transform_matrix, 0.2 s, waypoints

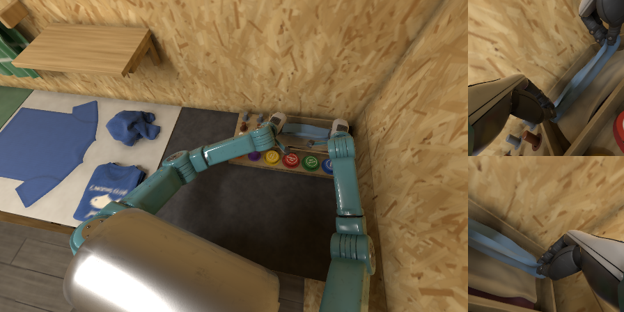R 760 -149 72, 30 0 -95, 95 1 30, 0, tips 14 37 125, 21 49 125, 4 47 125. L 702 49 70, 31 1 -95, -95 -2 -31, 0, tips 16 -36 125, 21 -50 126, 5 -47 126. Base. Camera 195 -59 781, 40 27 -88, 46 -89 -6
right matrix: -0.014 0.954 0.300 0.760 1.000 0.013 0.004 -0.149 0.000 0.300 -0.954 0.072; gripper: 0.000; thumb: 0.014 0.037 0.125; index: 0.021 0.049 0.125; middle: 0.004 0.047 0.125
left matrix: 0.026 -0.950 0.310 0.702 -1.000 -0.024 0.009 0.049 -0.001 -0.310 -0.951 0.070; gripper: 0.000; thumb: 0.016 -0.036 0.125; index: 0.021 -0.050 0.126; middle: 0.005 -0.047 0.126
base: 0.000 0.000 0.000

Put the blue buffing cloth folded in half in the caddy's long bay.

right matrix: -0.005 0.960 0.281 0.752 1.000 0.005 0.003 -0.151 0.001 0.281 -0.960 0.063; thumb: 0.018 0.066 0.111; index: 0.019 0.029 0.115; middle: 0.005 0.038 0.120
left matrix: 0.008 -0.960 0.280 0.694 -1.000 -0.008 0.003 0.046 0.000 -0.280 -0.960 0.061; thumb: 0.018 -0.067 0.111; index: 0.019 -0.031 0.117; middle: 0.005 -0.037 0.120
